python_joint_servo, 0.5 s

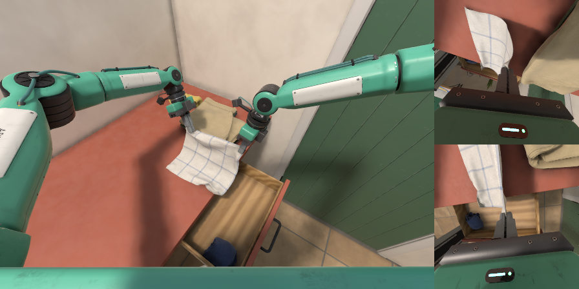R joints 112 31 -125 107 113 -51 7, 538 -91 966, -6 25 -97, 81 -55 -19, 2. L joints 93 21 -112 61 134 -83 90, 665 108 949, -41 -33 -85, 82 -55 -19, 2. Torso joints 657. Base. Head 0 48. Camera 135 0 1446, 67 0 -75, 0 -100 0
right.servo_j([1.952, 0.536, -2.190, 1.873, 1.974, -0.885, 0.118])
right.gripper.move(0.002)
left.servo_j([1.628, 0.364, -1.958, 1.057, 2.342, -1.451, 1.567])
left.gripper.move(0.002)
torso.move(0.657)
base.move(0.000, 0.000, 0.000)
head.move(-0.001, 0.839)

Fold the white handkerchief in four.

right.servo_j([1.901, 0.553, -2.186, 1.802, 1.996, -0.901, 0.039])
right.gripper.move(0.000)
left.servo_j([1.585, 0.276, -1.967, 0.902, 2.354, -1.493, 1.521])
left.gripper.move(0.000)
torso.move(0.656)
head.move(-0.003, 0.839)
